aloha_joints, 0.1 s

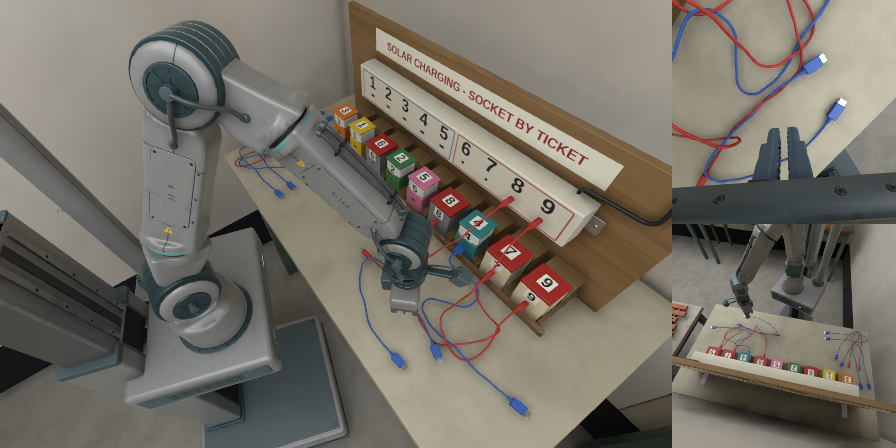R joints -20 22 -40 124 24 36 -9, 460 -112 121, 8 -4 -100, -47 -88 -1, 7. Torso joints 494. Base. Camera 314 -368 784, 7 60 -80, 96 -25 -10
[-0.342, 0.384, -0.707, 2.170, 0.411, 0.626, -0.156, 0.06, 0.494, 0.000, 0.000, 0.000]

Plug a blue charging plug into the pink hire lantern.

[-0.375, 0.482, -0.799, 2.118, 0.510, 0.653, 0.059, 0.08, 0.494, 0.000, 0.000, 0.000]
